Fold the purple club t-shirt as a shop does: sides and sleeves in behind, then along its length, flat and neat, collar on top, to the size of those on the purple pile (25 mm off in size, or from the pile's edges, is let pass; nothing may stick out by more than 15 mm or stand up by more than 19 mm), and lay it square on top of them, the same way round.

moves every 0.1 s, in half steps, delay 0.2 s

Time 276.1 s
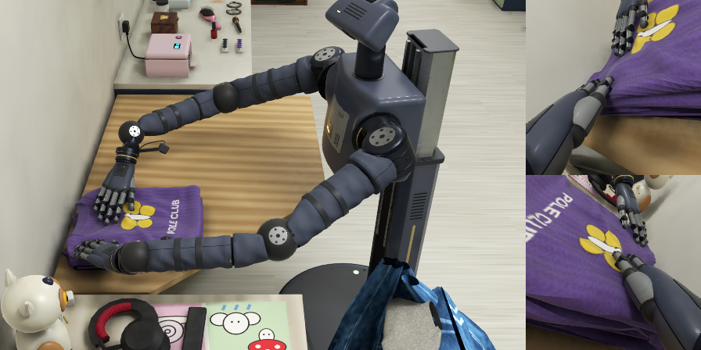C535 R409782605497598482482482403030t556604575i527643597m505654602r482645597l460623585e476731682 L410781540477597512564524427030t555396574i527356597m505345601r482353596l461377585e512733521

Lm499501501
R500500500m500498502 Lm498501501
R500494500 L500496500m498502501
R500486500 L500490500
R502478499m500498501 L502486499
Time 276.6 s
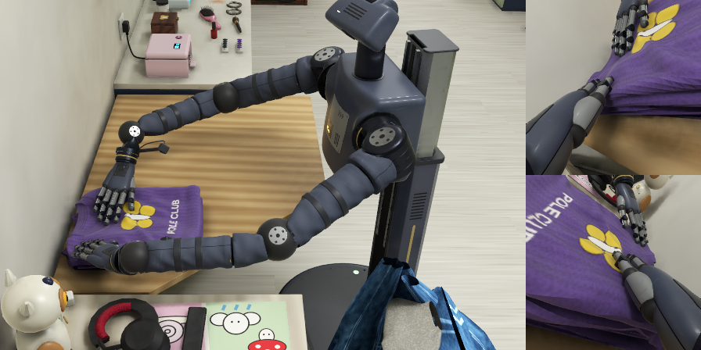C535 R409781605497598482482482403030t556604575i527643597m504653602r482645597l460623585e476731682 L410781539477597512564524427030t555396574i527356597m504346602r482353596l461377585e512733520

R502472499m500499500 L502482499
R503472501500502500500i500501499m500501499 L502480499m501499500
R504472500500504500500m500502498 L501478502
R504472500502510499500 L503476501e503488488
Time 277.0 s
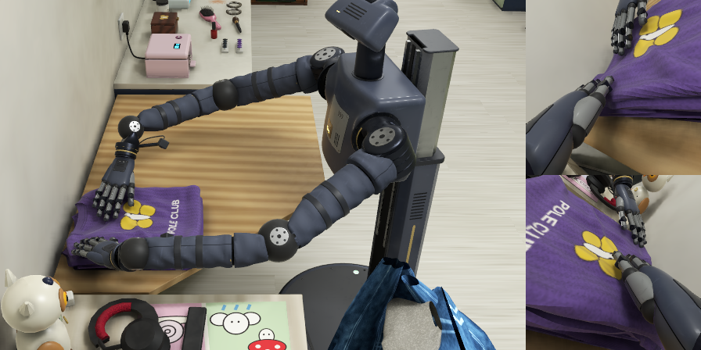C535 R409776605496598483481482403029t556604575i527643597m504652603r482645597l460623585e476729684 L411777539477597512564524427029t555396574i527357597m503347602r482353596l460377585e513732519

R504472500502514499500 L503474501502496499500e506488484
R506470499500518500500 L504474500501492497500
R507470501500520500500 L505476502499490498500
R508468503500522500500 L505474502499486498500
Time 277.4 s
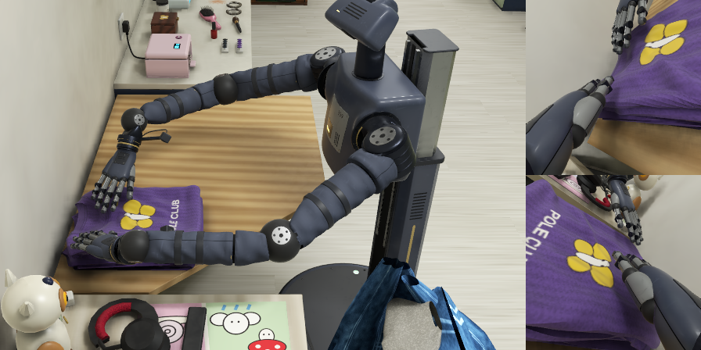C535 R410770605495599484472483406030t556604575i527644597m504653602r482645597l460623585e476726688 L411772539478597512567524430029t555396574i527357597m504347602r482353596l461377585e514730516

R510468502500522500500e501476530 L508472503501486497500
R512466501500524500500e500472529 L510470502501486497500
R512464503500524500500e501474526 L511470504501484497500
R513464505500524500500e502478523 L512470503501484497500
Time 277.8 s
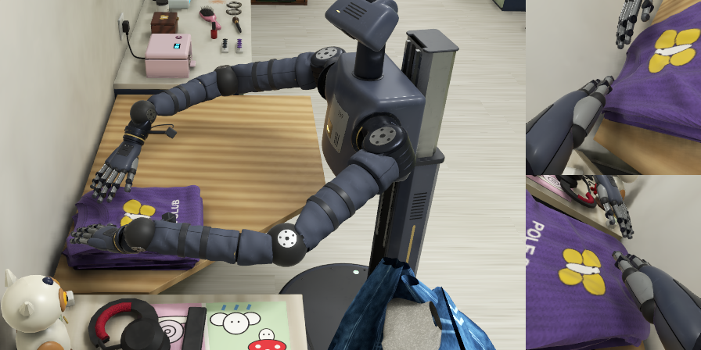C535 R412763605492599485456483412030t556604575i527644597m504653602r482645597l460623585e476721695 L413766540479597509574522437029t555396574i527357597m504347602r482353596l461377585e518729511

R514466507502526499500e500474518 L515470504501484497500
R516466506502526499500 L516470506501484497500
R519466507500526500500 L518470505501484497500
R521468508499526498500 L520470504501484497500
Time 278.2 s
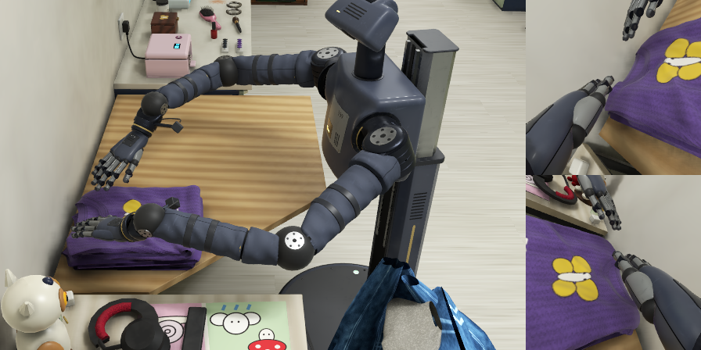C535 R415755607490599488440484422030t556604575i527644597m504653602r482645597l460623585e477716699 L416759541479598507582521447029t555396574i527357597m504347602r482353596l461377585e521727506

R521468508501526497500 L520470506499484498500
R521470508502526499500 L523472507498484496500
R522472510502526499500 L523472507500484496500
R522474510502524499500 L525472506501484497500
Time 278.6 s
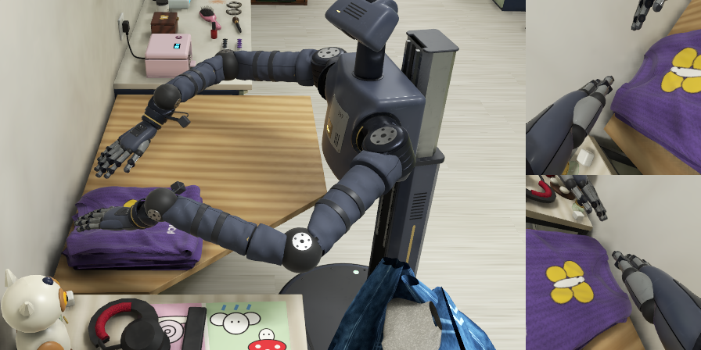C535 R419749609488599490425485435030t556604575i527644597m504653602r482645597l460623585e477713702 L420753542481598505588520457029t555396574i527357597m504347602r482353596l461377585e524724502

R525478511502524499500 L526474508501486497500e514482482
R525480511502524499500 L526476508501486497500e509484487
R525480511502522499500 L526476508501486497500
R525484511502522499500 L526478508500486496500
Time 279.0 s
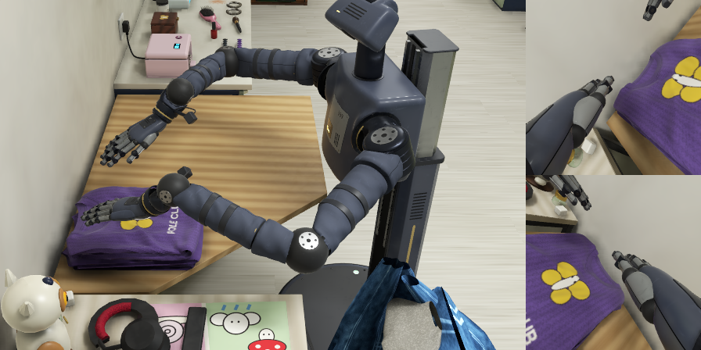C535 R425744611487599493415485450030t556604575i527644597m504653602r482645597l460623585e477711703 L426747543482598503593518468029t555396574i527357597m504347602r482353596l461377585e527721498

R525486511502520499500 L526478508498486496500
R524488509502518499500 L526482508499488498500
R524490509502518499500 L526484508501490497500
R521492508500518500500 L523484507501490497500
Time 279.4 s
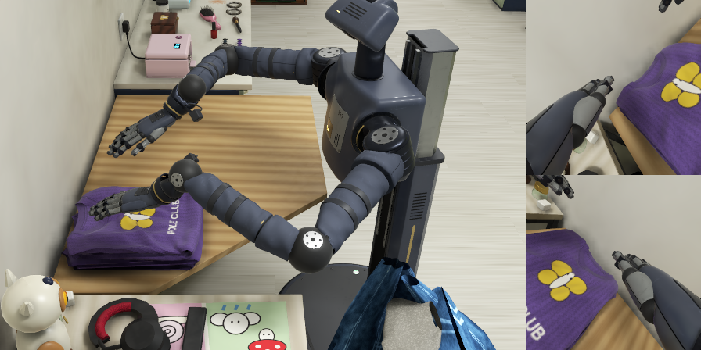C535 R430740613486599496408486464030t556604575i527644597m504653602r482645597l460623585e477709703 L432743545484599501596516478029t555396574i527357597m504347602r482353596l461377585e529720497

R519492509500516500500 L520486506499490498500
R519494509502514499500 L520488506499490498500
R519496507502512499500 L519488507501492497500
R516498506502512499500 L518488505501494497500
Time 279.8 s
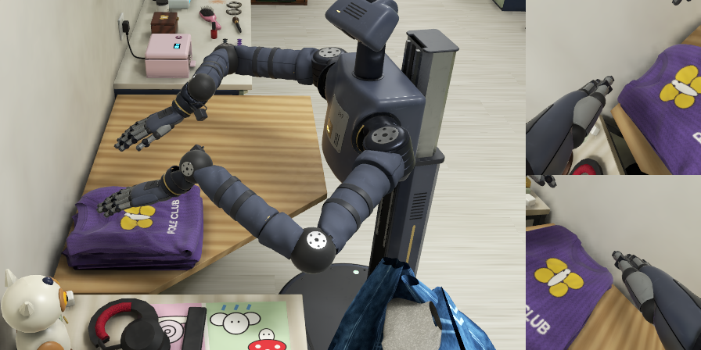C535 R434739615486599498404486476030t556604575i527644597m504653602r482645597l460623585e476709702 L436740546485599500598515485029t555396574i527357597m504347602r482353596l460377585e530719496

R513498505500510500500e497488495 L515492504499494498500
R508498503e499494498 L508496503
Re500496500 L503498501
R501500502502500499500
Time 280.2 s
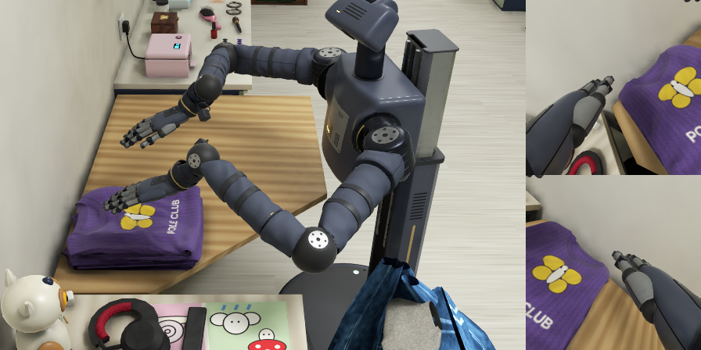C535 R437738616486599499403486483030t556604575i527644597m504653602r482645597l460623585e476708701 L439738547486599499598514489029t555396574i527357597m504347602r482353596l460377585e530718495

hold
hold
R495504498 L496504502501500502500
R489510496499500503500 L491510504
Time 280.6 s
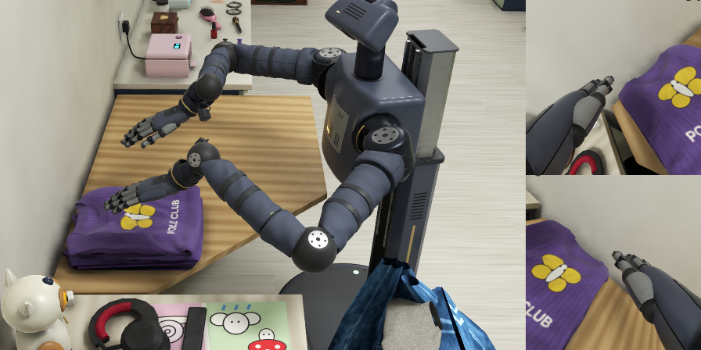C535 R437738617486599500402486483030t556604575i527644597m504653602r482645597l460623585e476707701 L439738547486599499598514489029t555396574i527357597m504347602r482353596l460377585e530718495

R486516493 L485516507501500502500
R483518492499500503500 L484518508500500504500
R481520491498500505500 L482522508501500506500
R478524490498502505500 L481524511503500505500
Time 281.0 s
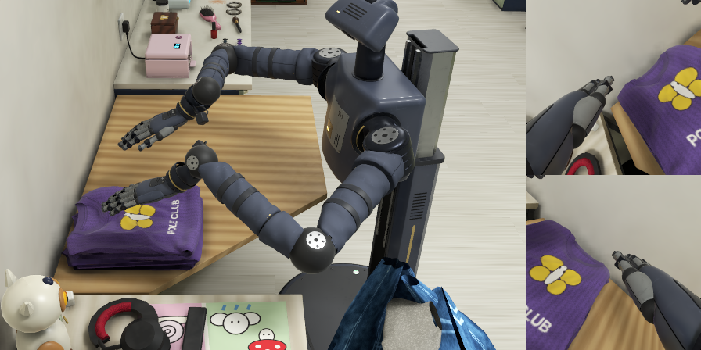C535 R434741615485599499403485483030t556604575i527644597m504653602r482645597l460623585e476709700 L437741548484599500598516489029t555396574i527357597m504347602r482353596l460377585e529720496

R475528489498502505500 L479528512503500505500
R475530489499500507500 L476530511501500506500e493512510
R475534489497500508500 L476534511501500506500
R475534489497502508500 L476534511502500508500
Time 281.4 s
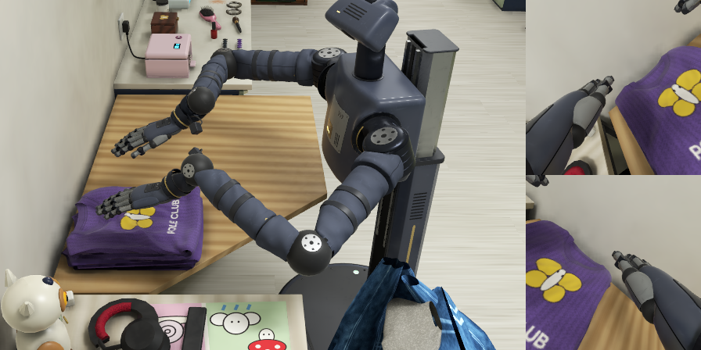C535 R429747613480598499403480483030t556604575i527644597m504653602r482645597l460623585e475712698 L432747550480598501597520490029t555396574i527357597m504347602r482353596l460377585e527723499

R475538489497502508500 L478540510502500508500
R477540489498500510500 L479540512502500508500
R479542492500500509500 L480542509500500509500
R481542493497502508500 L483542510501500511500
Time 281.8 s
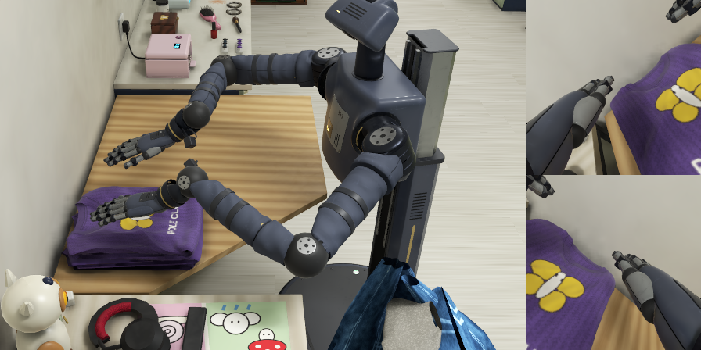C535 R423755611474597497405474484030t556604575i527644597m504653602r482645597l460623585e476717696 L427755553475597502596525490029t555396574i527357597m504347602r482353596l460377585e526728501

R485544492497502508500 L485544507502500510500
R486544493498500510500e503520492 L487544506502500508500
R489542494498500510500 L491544504502500508500
R492542497497502508500 L494542505502500508500
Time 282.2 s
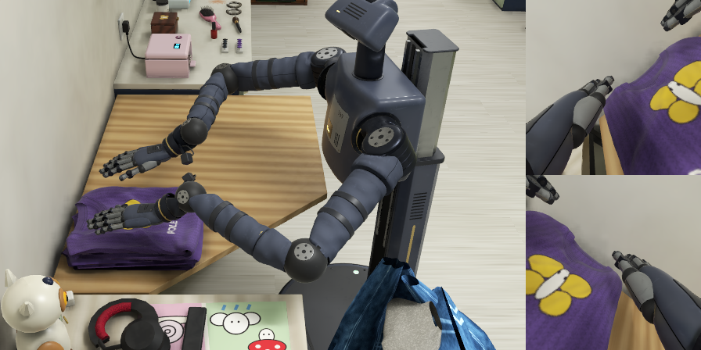C535 R419765609468595496406468485030t556604575i527644597m504653602r482645597l460623585e476723694 L423765554468595503594532490029t555396574i527357597m504347602r482353596l460377585e527734504

R497542499499502507500 L496540502502500508500
R500542500498500505500 L498540501501500506500
R500540500 L500540500e507516506
R500536500 L500536500e504512505
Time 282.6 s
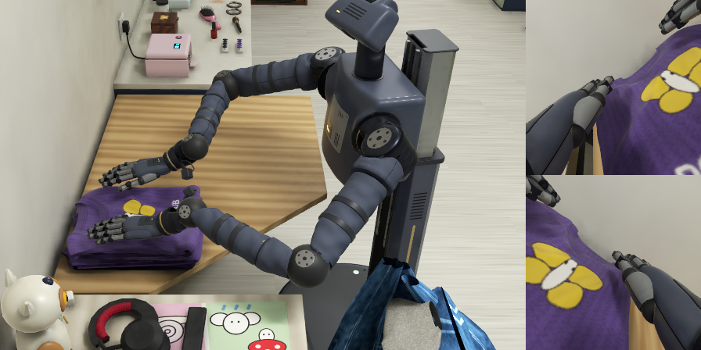C535 R418774609464593495408463487030t556604575i527644597m504653602r482645597l460623585e478728693 L422774555463593504592537490029t555396574i527357597m504347602r482353596l460377585e529740506

R500532500 L500534500e505514506
R500532500501500502500 L501532502e505514506
R500528500 L500528500e503512507
R500524500 L500524500e503510505
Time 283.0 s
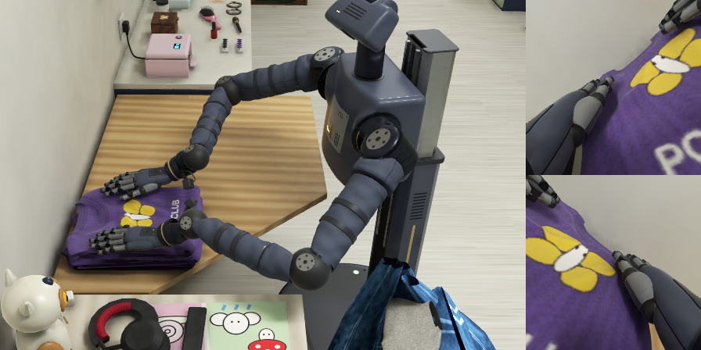C535 R418781609463593495408463487030t556604575i527644597m504653602r482645597l460623585e479732692 L422781555463593504592537490029t555396574i527357597m504347602r482353596l460377585e530743507

R501522502 L500518500
R501518502m500500501 L502518499
R500512500 L500512500
Ri500498503 L500506500500500500500m501501501
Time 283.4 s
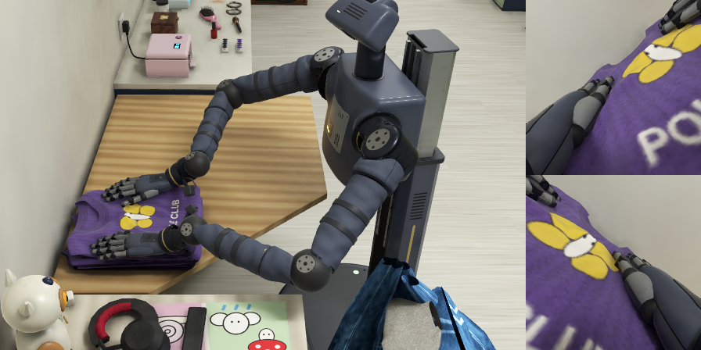C535 R418785609462592495409462487031t556604575i527645595m505655600r482645597l460623585e480734692 L422785555462593504592538490030t555396574i527356596m504346601r482353595l460377585e531745508

Ri500497504m500498502 Li500501501m501502501
Ri500496504m500498503
Ri500496504 Lt500500501
Rm500497503 Lm500502502
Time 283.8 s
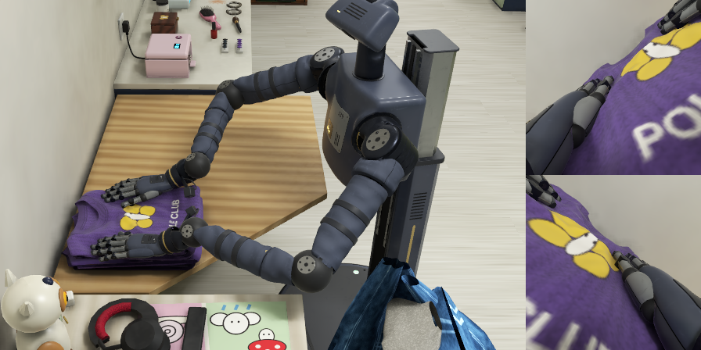C535 R418785608462592495409461487031t556604575i527645595m505655601r482645597l460623585e480734691 L422786555462592504592538490030t555396574i527356596m504346601r482353595l460377585e531745508

Rt500500499i500496504m500499501
Rm499498501 Lt501501500i500502502
Rm499498502 Lm500502503
Rm499497502r501500501 Lt501500500
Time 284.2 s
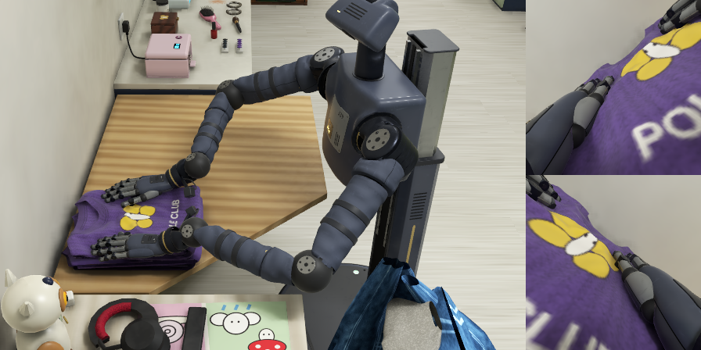C535 R418785608462592495409461487030t555604574i527644596m505654601r482645597l460623585e480734691 L422786555462592504592538490030t555396574i527356596m504346601r482353595l460377585e531745508

Rt500500501i499497504 Lt500500501i500502502
hold
Ri499496505m500498503r499500500 Li500502502
Rr499501499 Lt501500500
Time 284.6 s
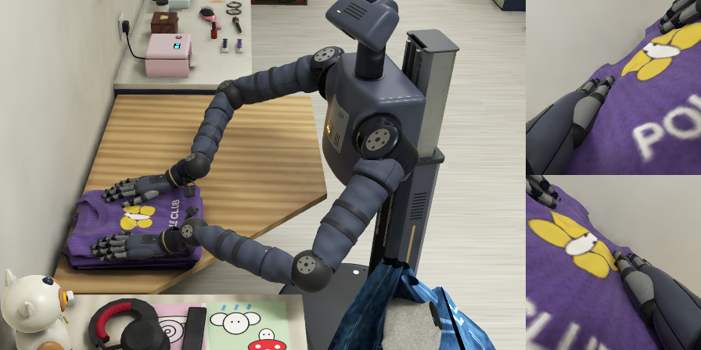C535 R418785608462592495409461487030t556604574i527644596m504653601r483646597l460623585e480734691 L422786555462592504592539490030t556396575i527357596m504347602r482353595l460377585e531745508

R501500502 L500500500i500501502
R501488502 L500488500t499500500
R501474502r500500499e493480503 L499474498
R500462500i500497503e491474504 L499462498
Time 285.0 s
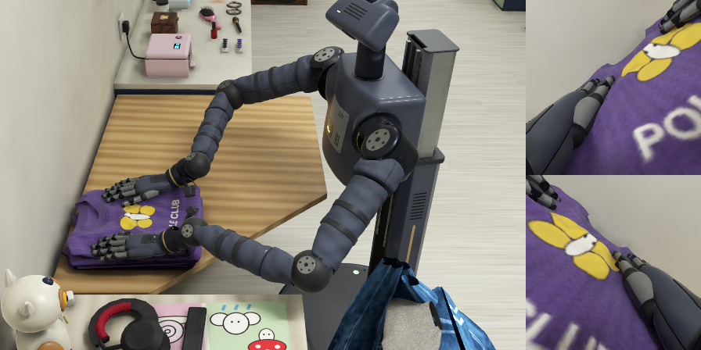C535 R418784608462592495409461487029t556604574i526643598m504652603r482646596l460623585e480734692 L422785555462592504592538490030t556396574i527357597m504347602r482353595l460377585e531745508

R500460500m500501499e493478503 L500460500i500500499m500499499
R500466500i500502498m500502498r500501498 L501466502i500499499
R503476501i500503496 L503476501
R507486501i500503497 L504484500
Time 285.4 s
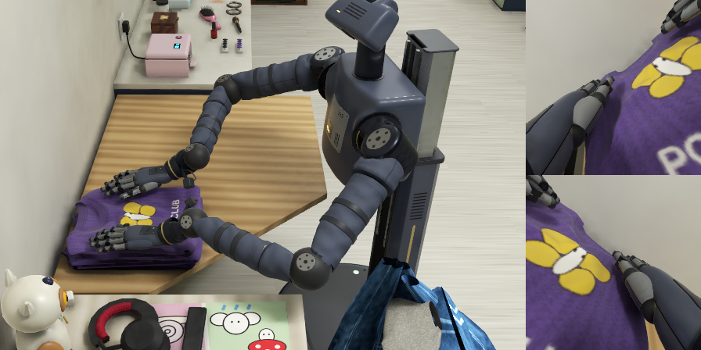C535 R418777609463593495408462487027t556604574i526640600m504652603r482643600l460623585e478729693 L422777555462593504592538490029t555396575i527357597m504347603r482353595l460377585e530741506

R513492500r500502497 L510490498
R520492500 L517492499
R529494502 L527492501
R541494503 L536494501
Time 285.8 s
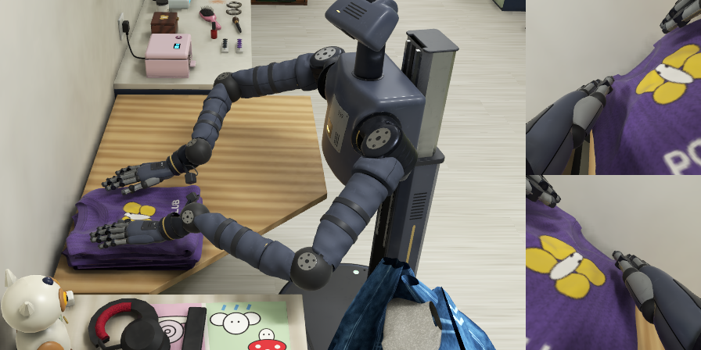C535 R421774609463593495408462487029t555604574i526643597m504653602r483642601l460623585e478729694 L424774555462593504592538490030t555396575i527357597m504347602r482353595l460377585e531740505

R550496503e502500510 L544496499
R557496504 L551496501
R563496504 L559496499
R571498505 L564496499e542494472
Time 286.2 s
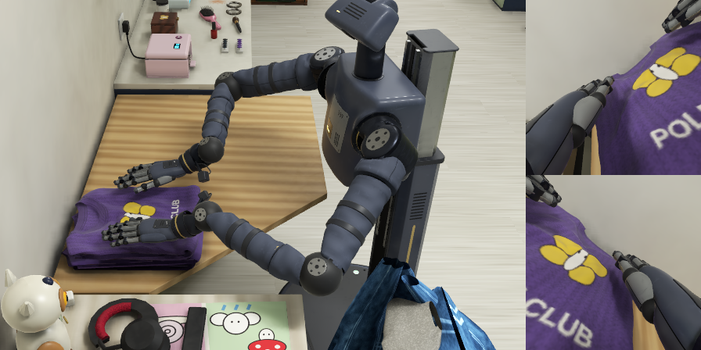C535 R431773609462593495408462487029t555604574i526643597m504653602r483642601l460623585e479729696 L433773555462593504592538490030t555396575i527357597m504347602r482353595l460377585e537741501

R575498505 L568498499e544490471
R578498506 L570498498
R578500506e505512496 L570500498
R577500504e503512492 L568500499
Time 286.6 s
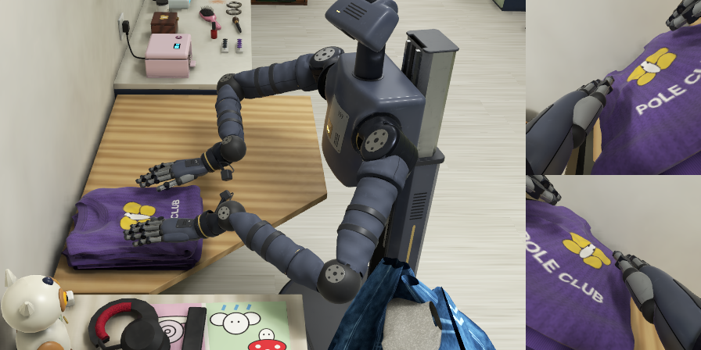C535 R447772610463593494408462487029t555604574i526643597m504653602r483642601l460623585e481733697 L448773555462592504592538490030t555396575i527357597m504347602r482353595l460377585e547740494

R572500504e504516489 L566500500
R568500504e505520487 L562500500
R561500503e504518485 L555500499
R552500502e504516485 L548500500
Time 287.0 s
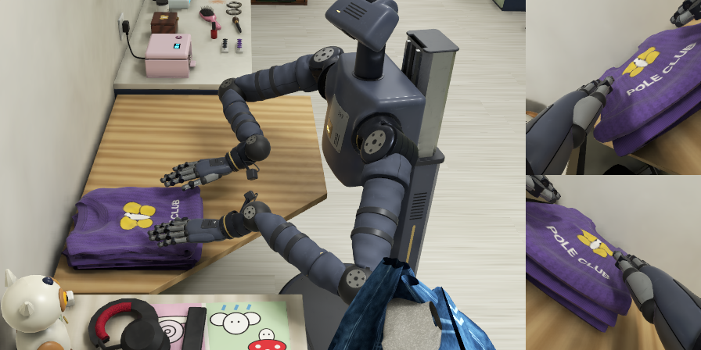C535 R463772611462593495408462487029t555604574i526643597m504653602r483642601l460623585e482736696 L462772554462592504592538490030t555396575i527357597m504347602r482353595l460377585e558738490

R538502502e503514488 L536500501
R518500500e501508493 L516500501
R504502500e499502498
hold
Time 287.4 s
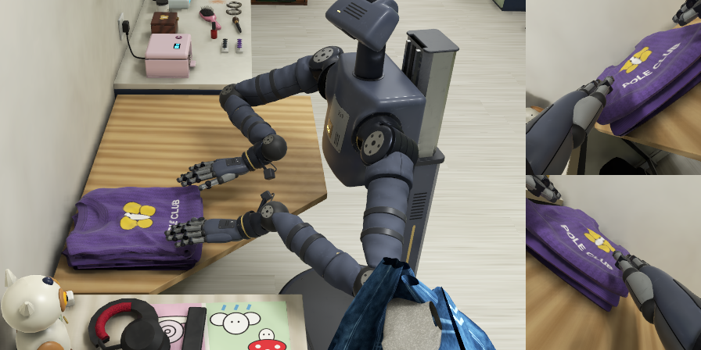C535 R471772612462593495408462487029t555604574i526643597m504653602r483642601l460623585e483739693 L470772554462592504592538490030t555396575i527357597m504347602r482353595l460377585e563737488

L500500500
R501500502 L502502499
R501504502 L504506498
R503510501 L504510498
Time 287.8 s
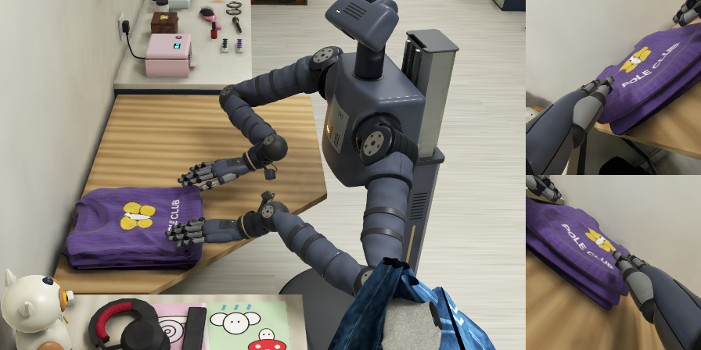C535 R471772612463593495408462487029t555604574i526643597m504653602r483642601l460623585e483739693 L470772554462593504592538490030t555396575i527357597m504347602r482353595l460377585e563737488

R505516502 L505514497
R505518502 L505518497
R504520503 L506520499
R503522501 L506522499
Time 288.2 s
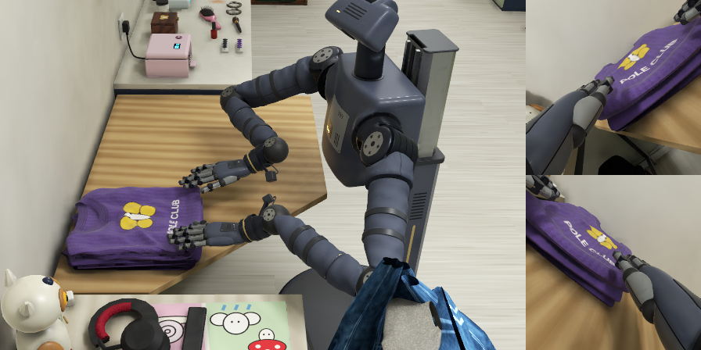C535 R472775612463593495408462487029t555604574i526643597m504653602r483642601l460623585e484740693 L471775554462593504592538490030t555396575i527357597m504347602r482353595l460377585e565737488

R503524501 L504524500
R503524501 L502526499
R501524502e503504501 L500524500
R500522500 L500522500
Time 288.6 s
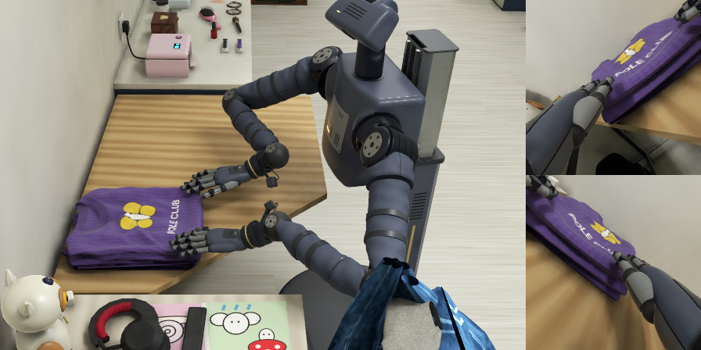C535 R473781612463593495408462487029t555604574i526643597m504653602r483642601l460623585e485743694 L472781554462593504592538490030t555396575i527357597m504347602r482353595l460377585e566739489

R500520500 L500520500
R502518499 L500516500
R500514500r500503496 L502514499
R500510500 L500510500
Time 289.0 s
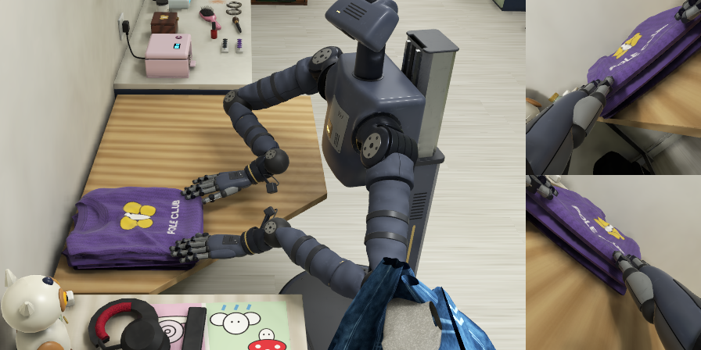C535 R473785612463593495408462487030t555604574i526644597m504654602r483642601l460623585e486744694 L471785554462593504592538490030t555396575i527357597m504347602r482353595l460377585e567741490

hold
Rr500503496 Li500501500
Rr499504495
Ri501499501m500498502r499504494 L500502500
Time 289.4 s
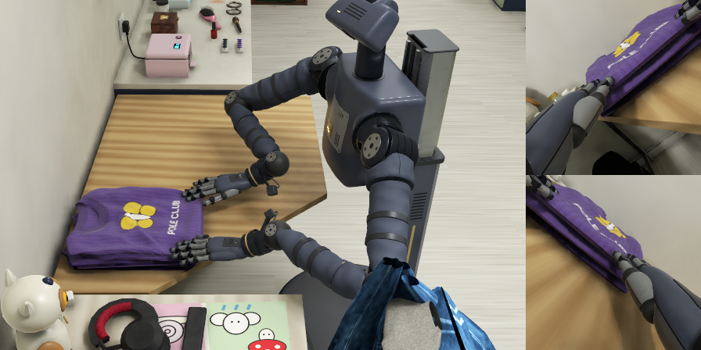C535 R473786612462592495409462487030t555604574i526644596m504654601r483643600l460623585e486744694 L472786554462592504592538490031t555396575i527356596m504346601r482353595l460377585e567742490

Rr500504494
Rr500502497 Li500501501m501502502
Rm500498503r500501498
Ri500498501 L500502500i500501502
R500498500m499497503 L500500500m500502503
R500494500m499497503 L500494500
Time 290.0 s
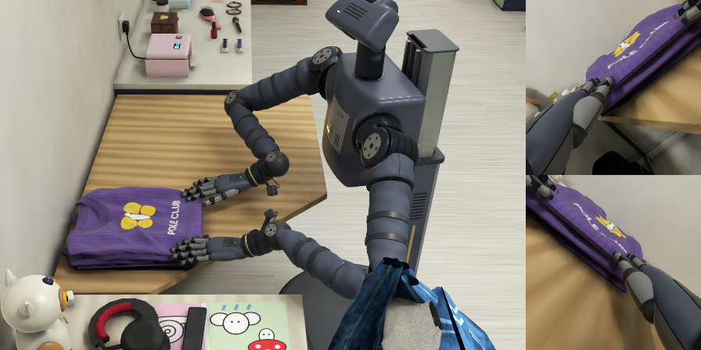C535 R473786612462592495409462487030t555604574i527644596m505654601r482643600l460623585e486744694 L472786554462592504592538490030t555396575i527356596m504346601r482353595l460377585e567742490

R500488500i500499502 L500486500
R500482500i500498502r500502497 L500480500
R500476500i500500501 L500476500
R500472500i500501499m500501500 L500474500i500499499m500500499
